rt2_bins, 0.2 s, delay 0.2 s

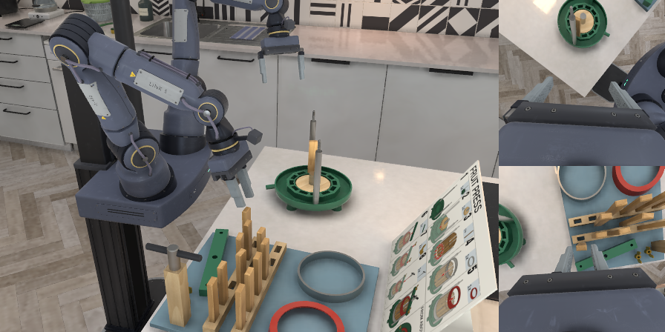R 397 -336 164, 33 -7 -94, -20 -98 0, 35. L 392 185 275, 19 -36 -91, -88 -48 1, 110. Base. Camera 643 -1271 789, -21 85 -49, 97 24 -1

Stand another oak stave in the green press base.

0 129 129 128 128 128 128 174 128 128 128 128 128 128 0 128 128 128
